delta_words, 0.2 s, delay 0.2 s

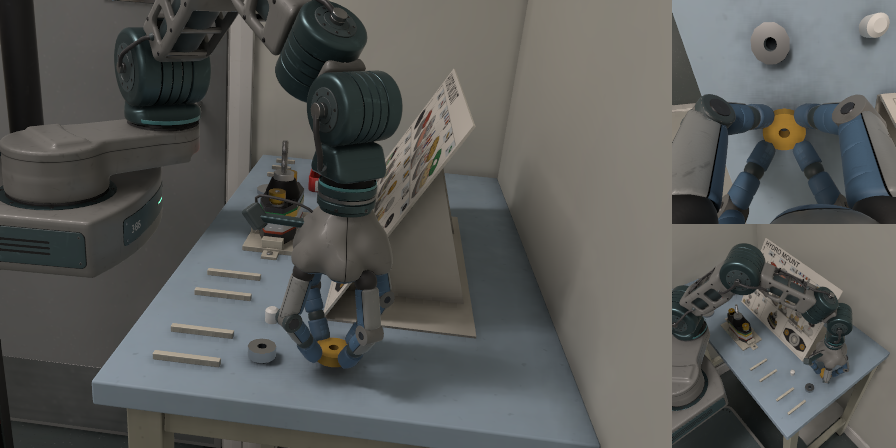R 28 398 650, 0 100 0, 84 0 55, 34, tips 0 -26 157, 26 0 158, 0 27 157, -26 0 157. Base. Camera 430, 3 37 93, 100 -7 0

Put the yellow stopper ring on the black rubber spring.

R left 19 up 59 away 40 ccw 1 close 15t500507497i487500495m500488495r510500496 B500500500
